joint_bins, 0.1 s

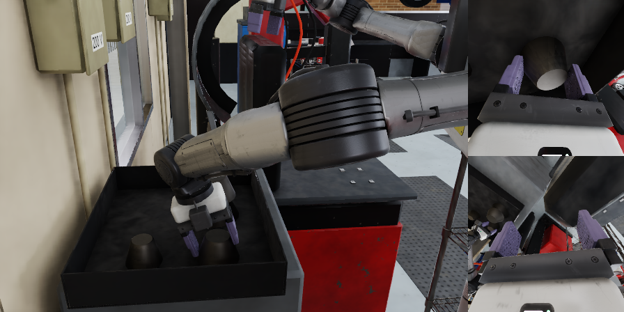R joints 103 48 -74 95 -83 106 71, 542 -272 388, 15 6 -99, -36 -93 -11, 94. L joints 92 43 -118 85 -70 74 -36, 526 287 43, -29 -10 -95, -90 -31 30, 68. Torso joints 575. Base. Camera 336 876 467, 23 -90 -38, -97 -25 0

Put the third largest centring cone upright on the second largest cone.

128 128 128 128 128 128 128 255 128 128 128 128 128 128 128 159 128 128 128 128
